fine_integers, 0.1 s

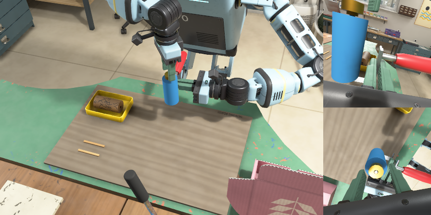R 472 48 250, -1 0 -100, -78 -63 1, 46. L 418 45 153, 9 -100 0, -100 -9 3, 5. Base. Camera 1274 377 991, -63 -29 -72, -35 93 -7
47154,4787,25046,28274,-13574,-56,4609,41757,4517,15299,12888,-11461,12545,543,0,0,0

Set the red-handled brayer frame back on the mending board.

46997,4021,27046,28274,-13583,-54,4609,42028,4434,15146,13181,-11749,12367,0,1,-24,0
